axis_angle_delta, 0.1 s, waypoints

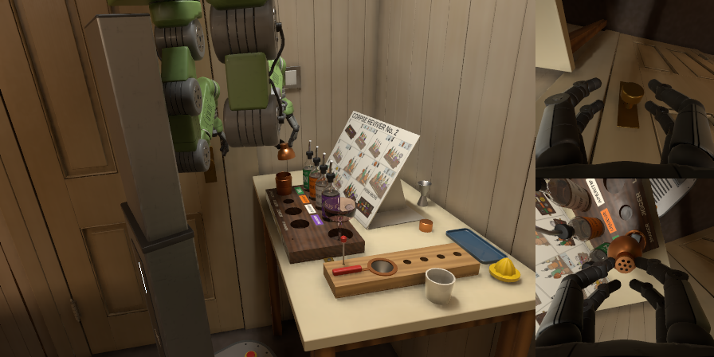R 373 147 212, 9 -9 -99, -71 69 -13, 24, tips 19 -19 147, 18 21 147, -18 14 146, -18 -14 146. L 211 425 151, 6 25 -97, -97 22 0, 65, tips 18 40 147, 18 -41 147, -18 -40 147, -18 40 147. Base. Camera -242 -812 529, 45 81 -36, 86 -51 -7

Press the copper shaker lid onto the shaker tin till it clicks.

right position: -1.5 1.1 -4.6; rotation: 0.20 0.31 0.93 1.4; gripper: 0.8; thumb: 0.0 0.3 -0.1; index: 0.0 -0.4 -0.1; middle: 0.0 0.2 0.0; ring: 0.0 -0.1 0.1
left position: 0.0 0.0 0.0; rotation: 0.97 0.25 0.00 0.1; gripper: 6.5; index: 0.0 0.0 0.0; middle: 0.0 0.1 -0.1; ring: 0.0 0.0 0.0
base: 0.1 0.0 0.0
